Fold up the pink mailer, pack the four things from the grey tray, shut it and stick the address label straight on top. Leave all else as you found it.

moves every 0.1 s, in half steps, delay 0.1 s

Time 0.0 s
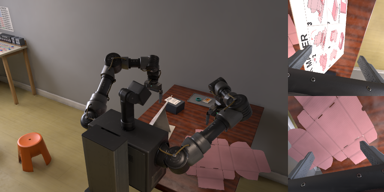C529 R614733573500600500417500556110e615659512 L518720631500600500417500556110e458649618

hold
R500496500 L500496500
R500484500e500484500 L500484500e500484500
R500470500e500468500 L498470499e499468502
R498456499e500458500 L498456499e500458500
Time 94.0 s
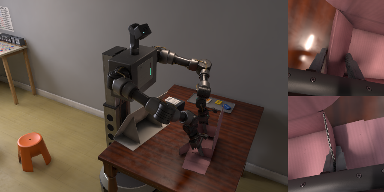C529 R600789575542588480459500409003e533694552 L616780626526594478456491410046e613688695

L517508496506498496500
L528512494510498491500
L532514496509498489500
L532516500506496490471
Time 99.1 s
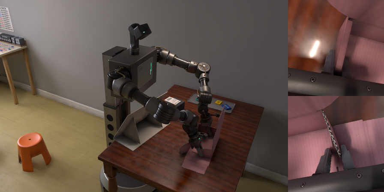C529 R598786575542589481459500409024e532691551 L624788627535592484458500409010e611693690

R443420481502500501540
R437438474504504502528e460446455 L505516498
R443460481505512504500
R461480490510522506500
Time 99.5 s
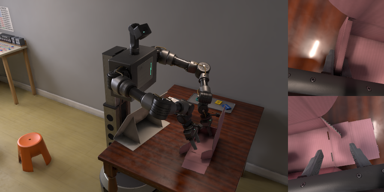C529 R587768573542589481458501409069e525679541 L624788627535592484458500409010e611693690

R481492499517530507500
R490500498518532508500
R491502496518534508500
R490502498517534507500
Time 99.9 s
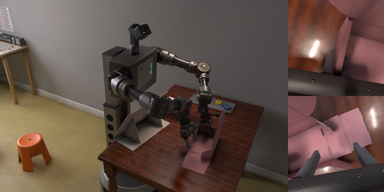C529 R581764572536592483443507418080e523676539 L624788627535592484458500409010e611693690

R491502501517534507500
R491502501518534508500
R489504500518532508500
R489504500518532508500
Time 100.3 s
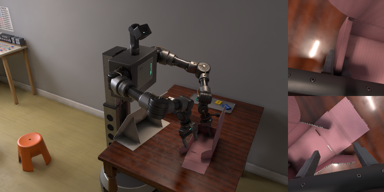C529 R578764572527596488422514440080e522677538 L624788627535592484458500409010e611693690

R491504501518534508500
R491504501517534507500
R490504502517534507500
R488504502518534508500
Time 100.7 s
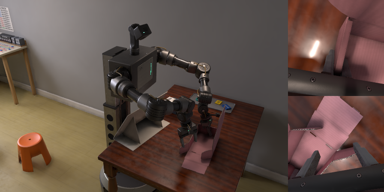C529 R575765572520598495409517463080e520678537 L624788627535592484458500409010e611693690

R488506502518532508500e487504490
R489506500517532507500
R491504501517532507500
R490504502519534506500
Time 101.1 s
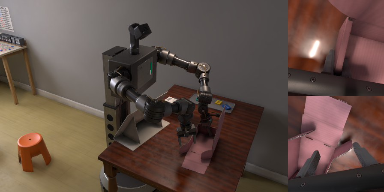C529 R572765573515599504402515490080e517680534 L624788627535592484458500409010e611693690

R490506502519534506500
R488506502517532507500
R491504501517532507500
R491506501518534508500
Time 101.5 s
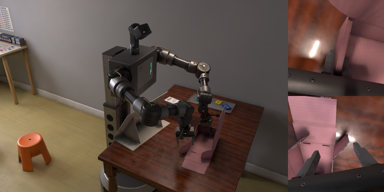C529 R569766573513598514402510517080e512683532 L624788627535592484458500409010e611693690

R493506501519534506500
R493508501517532505500
R493508501518532508500
R490514502517532507500
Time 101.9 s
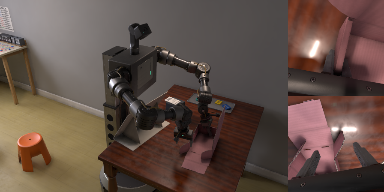C529 R567767574513596524409502542080e507687529 L624788627535592484458500409010e611693690

R490526504515528506500
R495560507509516504500
R503586508e502546512
R504564506
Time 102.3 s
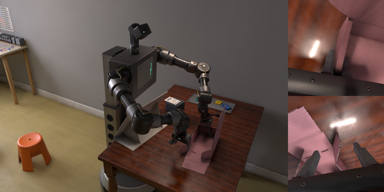C529 R565773575515594531419494558080e502693528 L624788627535592484458500409010e611693690

R504524502
hold
hold
hold
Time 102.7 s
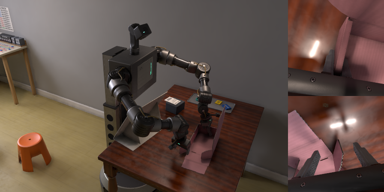C529 R565781576515594531419493558080e503697529 L624788627535592484458500409010e611693690

hold
hold
R502500501
hold
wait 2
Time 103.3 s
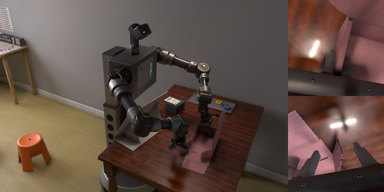C529 R565781576515594531419494558080e503697529 L624788627535592484458500409010e611693690

R538500481
R571498464501500498500
R584498459
R580500459498500499500
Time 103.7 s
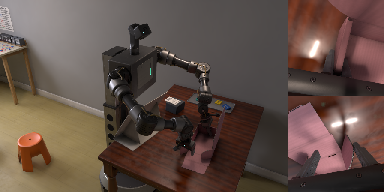C529 R574781571515594531419494558080e507696531 L624788627535592484458500409010e611693690

R574502472494498500500
R567502489490494498500
R552502515481490494500
R537502535473486491500
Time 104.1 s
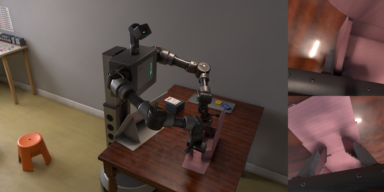C529 R589780567515595527417498556080e520694540 L625788627535592484458500409010e611693690

R531502550471484492500
R530502553470486494500e548486546
R531502556475492498500e554488557
R531502561478498502500e560492570
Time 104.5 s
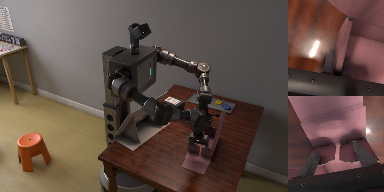C529 R595780576518598508412513545080e529692548 L625788627535592484458500409010e611693690

R532502563481502505500e561496582
R529500560482502506524e553494581
R518502536490500504500
R508502512
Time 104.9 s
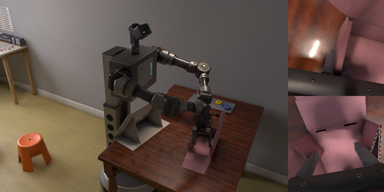C529 R601780589515599494411516544093e541690563 L625788627535592484458500409010e611693690

hold
R500504500500500500500
hold
R500502496500500500490
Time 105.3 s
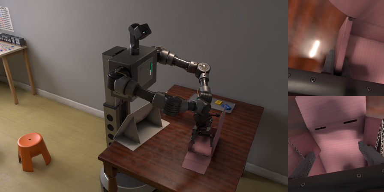C529 R601780589514599493411516544104e543690566 L625788627535592484458500409010e611693690

R487488473500500500490
R476472449502496501490
R477466447507486503460
R484472461514474504460
